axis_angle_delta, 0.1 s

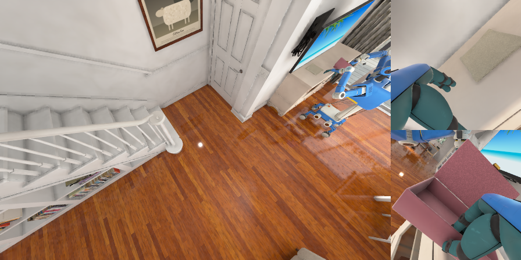R 431 -41 433, 13 37 -92, 33 86 39, 0, tips 16 33 124, 21 47 125, 4 48 123. L 490 325 470, 9 0 -100, -100 0 -9, 96, tips 15 12 123, 21 -106 124, 4 -106 125. Base. Camera 300 2715 1930, 38 -21 -90, -57 -82 -5

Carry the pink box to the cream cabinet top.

right position: 1.6 0.0 0.1; rotation: 0.00 0.08 -1.00 9.9; thumb: 0.4 2.9 -1.2; index: -0.3 -1.9 -1.0; middle: 0.0 -0.9 -0.6
left position: 0.0 0.0 0.0
base: 0.0 0.0 0.0
